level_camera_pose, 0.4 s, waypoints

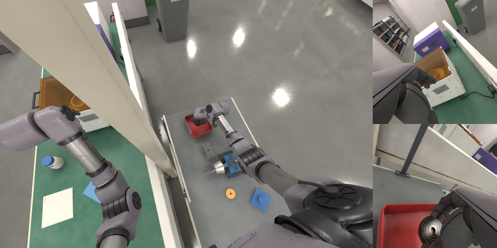R 77 880 406, -3 100 0, -96 -2 29, 45, tips 15 16 124, 23 75 125, 5 76 125, -12 43 56, -28 40 51. L -409 517 221, 0 100 0, 50 0 -87, 96, tips 15 12 123, 26 -105 124, 5 -106 125, -16 -106 122, -40 -102 103. Base. Head -30 66. Camera 945, 0 91 41, 100 0 0
R519720352497600500404498529045t500500500i500500500m500500500r500500500l500500500 L398629305500600500550500413096t500500500i500500500m500500500r500500500l500500500 B500500500 E500500

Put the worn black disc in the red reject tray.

R520732352497600501406497534030t501516498i500492499m500492498r500500501
